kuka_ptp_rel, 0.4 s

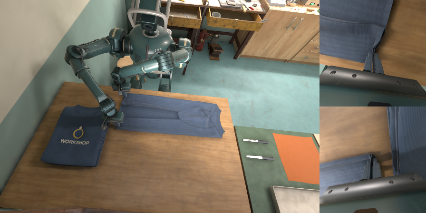R joints 111 22 -126 84 -63 63 46, 519 -112 816, 0 8 -100, 7 -99 -8, 4. L joints 119 -18 -114 93 -59 63 99, 297 -129 817, 0 7 -100, 6 -100 -7, 4. Torso joints 265. Base. Camera 881 145 1663, -54 -2 -84, -15 99 7

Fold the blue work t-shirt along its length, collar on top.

R: PTP_REL {A1 1.93, A2 -1.20, A3 0.72, A4 -0.27, A5 0.93, A6 2.46, A7 1.64}
R: GRIP(0.0)
L: PTP_REL {A1 1.56, A2 2.79, A3 1.93, A4 1.88, A5 1.08, A6 1.29, A7 -1.23}
L: GRIP(0.0)
